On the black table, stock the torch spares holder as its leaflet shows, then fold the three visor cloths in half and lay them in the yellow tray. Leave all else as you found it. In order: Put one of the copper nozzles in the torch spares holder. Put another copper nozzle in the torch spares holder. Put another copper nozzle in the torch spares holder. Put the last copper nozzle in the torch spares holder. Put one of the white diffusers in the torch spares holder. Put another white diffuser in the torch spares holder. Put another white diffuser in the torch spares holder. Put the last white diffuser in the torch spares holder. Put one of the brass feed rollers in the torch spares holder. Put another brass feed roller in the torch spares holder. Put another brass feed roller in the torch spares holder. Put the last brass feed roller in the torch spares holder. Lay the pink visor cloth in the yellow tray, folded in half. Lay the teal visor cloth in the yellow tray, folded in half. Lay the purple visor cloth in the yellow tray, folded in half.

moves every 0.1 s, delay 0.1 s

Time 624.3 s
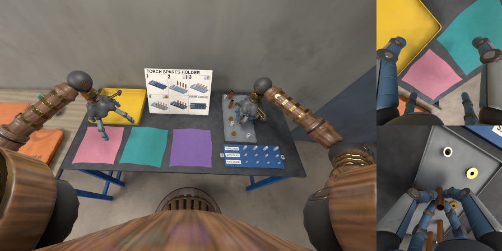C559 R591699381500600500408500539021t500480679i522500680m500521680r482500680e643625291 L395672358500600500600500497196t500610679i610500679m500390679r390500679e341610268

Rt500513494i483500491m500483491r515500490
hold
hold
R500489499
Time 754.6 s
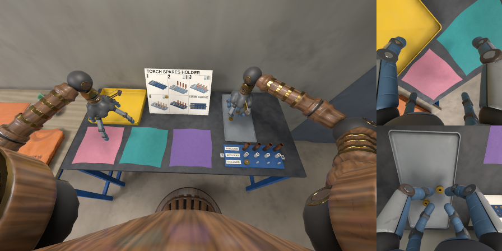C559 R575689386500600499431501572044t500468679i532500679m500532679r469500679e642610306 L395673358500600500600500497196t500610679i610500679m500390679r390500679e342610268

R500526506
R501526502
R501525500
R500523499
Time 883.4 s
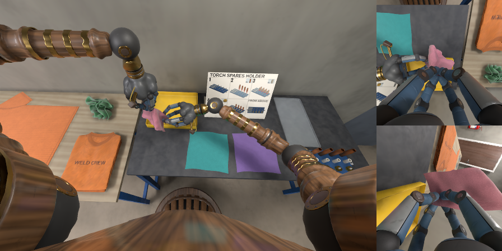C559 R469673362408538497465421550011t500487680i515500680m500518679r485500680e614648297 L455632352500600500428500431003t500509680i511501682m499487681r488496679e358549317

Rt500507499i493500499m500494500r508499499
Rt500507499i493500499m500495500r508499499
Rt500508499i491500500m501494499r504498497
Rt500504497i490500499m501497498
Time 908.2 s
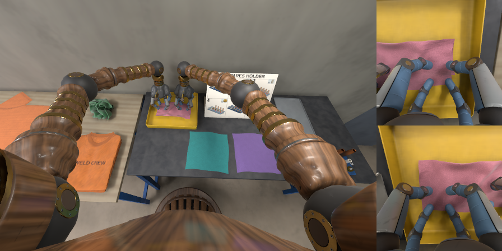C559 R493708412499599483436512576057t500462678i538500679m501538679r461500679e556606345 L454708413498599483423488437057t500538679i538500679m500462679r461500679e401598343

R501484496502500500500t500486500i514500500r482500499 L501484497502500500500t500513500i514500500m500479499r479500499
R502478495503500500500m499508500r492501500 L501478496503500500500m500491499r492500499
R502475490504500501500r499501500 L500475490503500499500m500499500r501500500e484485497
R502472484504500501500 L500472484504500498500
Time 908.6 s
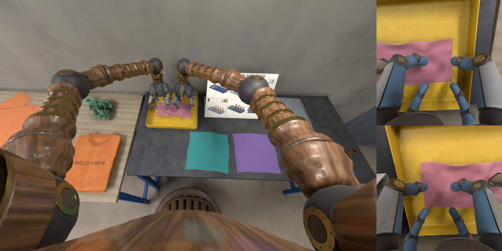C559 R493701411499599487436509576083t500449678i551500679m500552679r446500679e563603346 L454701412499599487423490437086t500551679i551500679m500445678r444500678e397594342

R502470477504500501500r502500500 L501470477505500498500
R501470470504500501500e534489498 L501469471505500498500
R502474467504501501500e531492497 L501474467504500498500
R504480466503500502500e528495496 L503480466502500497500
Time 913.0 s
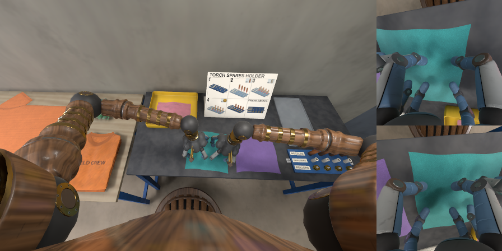C559 R546706325483598502440488579084t500448678i551500679m500552679r448500679e653610289 L514706328517598498423512438084t500551679i552500679m500448679r448500679e400615337

R499504500 L498504500
R499502499 L499503499e501498501
R499502499 L499502499
L499501499
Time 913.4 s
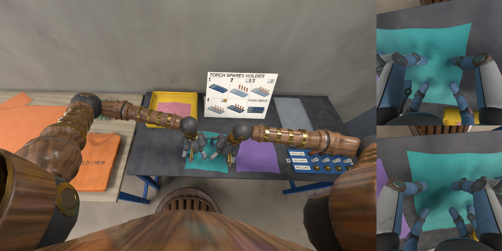C559 R546708325483598502440488579084t500448678i551500679m500552679r448500679e652611289 L513708329517598498423512438084t500551679i552500679m500448679r448500679e400615337

R499501499
Rt500500501 L500501499
hold
Lt500501500
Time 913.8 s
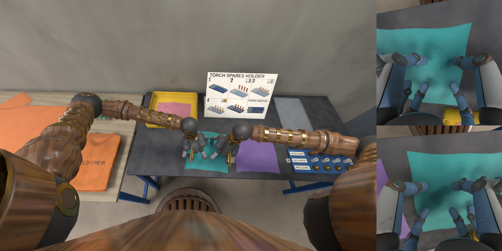C559 R546709325483599502439488579083t500449679i551500679m500552679r448500679e652611290 L514709329517599498423512438084t500551679i552500679m500448679r449500679e401615337

Rt500502500i497500500m500497500r502499500 Lt500498500i497500500m500503500r502500500
R500502499t500505500i495500500m500495500r505500500 L499501499t500496500i495500500m500505500r505500500
R501502499m500495500 L498501499m500505500
Rt500505500i495500500m500495500r505499500 L497501499t500496500i495500500m500505500
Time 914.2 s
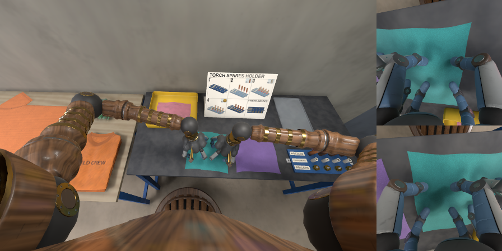C559 R547709325483599502439488579077t500452679i548500679m500549679r450501679e652611290 L513709329517599498423512438079t500549679i548500679m500451679r450500679e401615337

R501502499500500500500t500505500i495500500m500495500r505499500 L497501498500500500500t500496500i495500500m500505500r505500500
R501502499i495500500m500495500 Lt500496500i495500500m500505500r505501500
R501502499t500505500i495500500m500495500r505498500 L498501499t500496500i495500500m500505500r505501500
R501502499t500505500i495500500m500495500 L497501500500500500500t500496500i495500500m500505500r505501500
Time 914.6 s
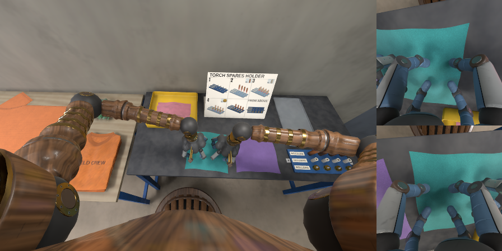C559 R547709325484599502440489579066t500457679i542500679m500542679r455502679e653611289 L512709329516599498422511438067t500544678i542500679m500457679r455499679e400615337

R501502499501500500500i495500500m500495500r504498500 L497502500t500496500i495500500m500505500r505501500
R501502500501500499500t500505500i495500500m500495500r504499500 L498501500500500500500t500496500i495500500m500505500r504501500
R501502500t500505500i495500500m500495500r504499500 L498501500i495500500m500505500r505501500
R502502500t500505500i495500500m500495500r504499500 L497502500500500501500t500496500i495500500m500505500r504501500
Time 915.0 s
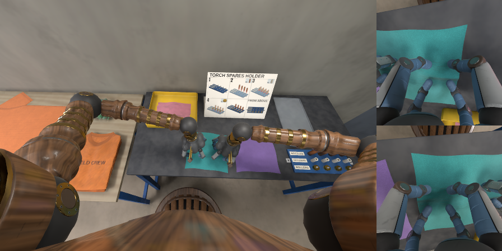C559 R548709325485599502439489579057t500461679i537500679m500537679r459501679e652611290 L512709329515599498422511438058t500540678i537500679m500462679r460500679e400614337

R502502500500499500500t500505500i495500500m500495500r504499500 Lt500496500i495500500m500505500r504500500
R502502500500499499500t500505500i495500500m500495500r504499500 L498501499t500497501i495500500m500505500r504501501
R501502499t500504500i495500500m500495500r504499500 L497501499t500496501i495500500m500505500r504501501
R501502499t500504500i495500500m500495500r504499500 L497502500500500500500t500496500i495500500m500506500r505501500
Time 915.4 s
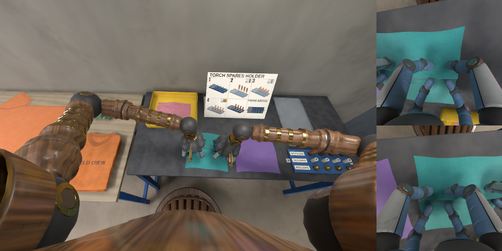C559 R549709325486599501439491579045t500467679i531500679m500531679r464501678e652610290 L511709329514599498422510438048t500536679i531500679m500468679r464499679e400614338

R502502499501500499500t500505500i495500500m500495500r504499500 L497502499500500501500t500495500i495500500m500506500r506502500
Ri495500500m500494500r504499500 L497502499t500495500i495500500m500506500r506502500
R501502499t500504501i495500500m500494500r504499501 Lt500495500i495500500m500506500r505502500
R502502500500500500500t500504501i494500500m500494500r504499501 L497502500500500500500t500495500i494500500m500506500r506502500
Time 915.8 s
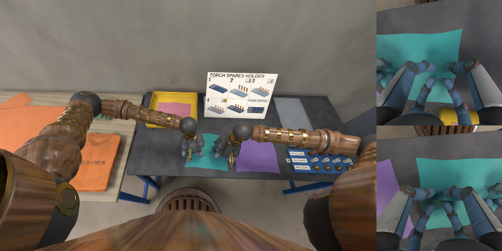C559 R550709325487599502439491579034t500471679i526500679m500525679r468501678e652610290 L510709329513599498422509438036t500530679i526500679m500475679r470498679e400614338

R502502500500500499500t500505500i494500499m500494499r505499500 L497502500t500495500i494500500m500506500r506502500
R501502499t500506500i494500500m500494500r505498500 L497502500501500501500t500495500i494500500m500507499r505501500
R501502499t500505500i495500500m500494500r505498500 L497502500t500495500i494500500m499507499r506501500
R502502499t500505500i495500500m500495500r505499500 Lt500495500i493500499m499507499r505501500
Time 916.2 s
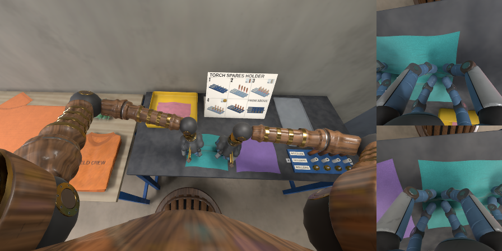C559 R551710325488599501439492579022t500477679i519500679m500519679r474501679e653610291 L509710329511599498422508438024t500525679i520500680m501481680r476499679e400614338

Rt500506500i494500500m500494500r505500500 L497502501t500495500i493500499m500506500r506501500
R501502500500500499500t500505500i494500500m500494500r505500500 L497502500500500500500t500495500i493500500m500506500r506501500
R501502500t500505500i494500500m500494500r505499500 L497502500t500495500i494500500m500506500r506501500
R501502500t500505500i493500499m500493499r505499500 L497502500t500495500i493500499m500507499r506501500
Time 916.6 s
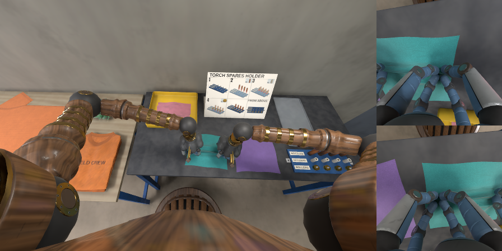C559 R552710325489599501439493579008t500484679i513499680m499512680r480501679e653609291 L508710330511599498422508438011t500518679i513501681m500488680r483499680e400613338

R501502499t500505500i492501499m501491501r505499500 L497502499t500494499i490499500m500509500r506501499
R502502499t500506499i492501500m501491500r505500500 L497502499500500501500t500494500m500509500r507502499
Rt500507499i496502498m501497497r506500500 Lt500494499i491499498m499504498r507502499
Rt500508498r506500499 Lt500493499m500503496r508501498
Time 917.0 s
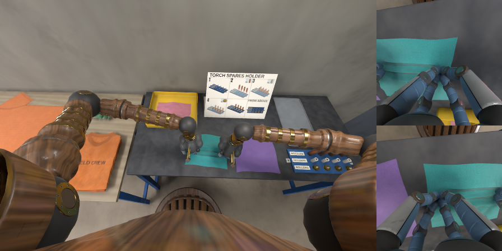C559 R552709325489599501439492579003t500486681i512497683m498509683r484500680e653609290 L507709330511599499422507438004t500514680i510502684m500491683r486499681e400613338

Rt500503498r508500499 Lt500492496i486498494m500512494r511501494
Rr509499498 Lt500482489i469498482m500532484r527501483
Rt500514492i479501488m502477488r518498489 Lt500472480i453498467m500547469r540502469
R499503499t500525485i464501476m502463476r531499478 L498503499t500469478i449498461m500551462r543502465
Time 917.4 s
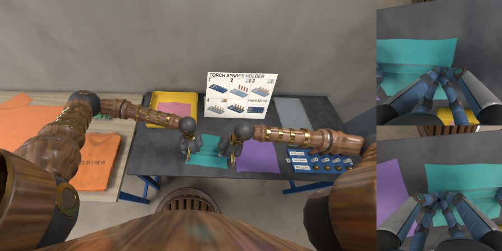C559 R553709325489599501439493579005t500487680i512499681m498512681r487501681e653608290 L507709330510599499422507438000t500511679i509502683m500492683r491500679e400613338

Rt500533477i454501463m502453463r541499465 Lt500471479m500550462r539499468
Rr540498466
hold
hold
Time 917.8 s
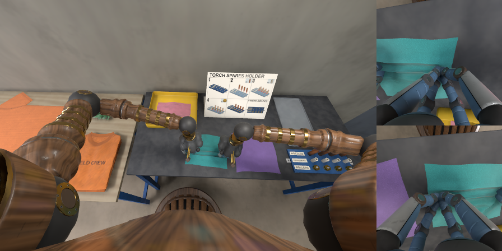C559 R552710324489599501439492579001t500490680i509499680m498510681r488502679e653609290 L507709330511599498422507438000t500512679i509503683m501494682r492502678e399613338

hold
hold
R500502499501500499500
R500501499 L498502498t500471479i451497464m499547464r537498469
